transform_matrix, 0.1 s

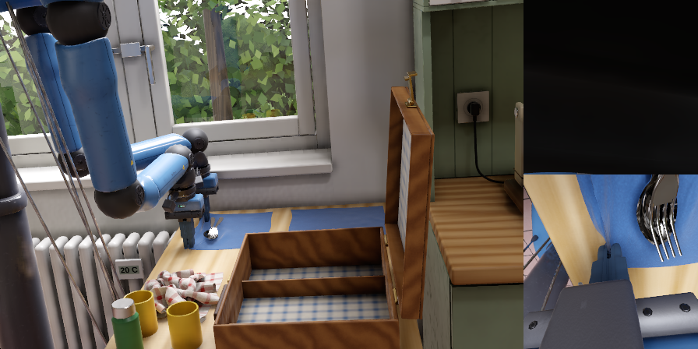R 319 55 13, 0 0 -100, 84 -54 -1, 2. L 424 206 13, 0 0 -100, 84 -54 0, 4. Base. Camera -185 -1514 659, 41 87 -28, 89 -45 -10
right matrix: 0.537 0.844 -0.003 0.319 0.844 -0.537 0.005 0.055 0.002 -0.005 -1.000 0.013; gripper: 0.002
left matrix: 0.544 0.839 0.002 0.424 0.839 -0.544 0.002 0.206 0.003 0.000 -1.000 0.013; gripper: 0.004
base: 0.000 0.000 0.000

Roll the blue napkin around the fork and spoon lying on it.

right matrix: 0.541 0.841 -0.011 0.319 0.841 -0.541 0.003 0.054 -0.004 -0.011 -1.000 0.015; gripper: 0.000
left matrix: 0.537 0.844 -0.010 0.424 0.844 -0.537 0.009 0.207 0.003 -0.013 -1.000 0.014; gripper: 0.006
